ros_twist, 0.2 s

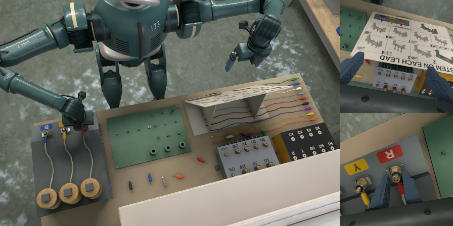R 338 -282 917, -9 -2 -100, 14 99 -3, 22. L 330 349 1182, 0 0 -100, 0 100 0, 110. Base. Camera 763 -141 1987, -35 20 -92, 25 96 11

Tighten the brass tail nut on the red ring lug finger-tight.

right_twist: {linear: {x: 0.001, y: -0.001, z: -0.001}, angular: {x: 0.12, y: 0.02, z: 1.03}}
right_gripper: {position: 0.022}
left_twist: {linear: {x: 0.000, y: 0.000, z: 0.000}, angular: {x: 0.00, y: 0.00, z: 0.00}}
left_gripper: {position: 0.110}
cmd_vel: {linear: {x: 0.000, y: 0.000}, angular: {z: 0.00}}
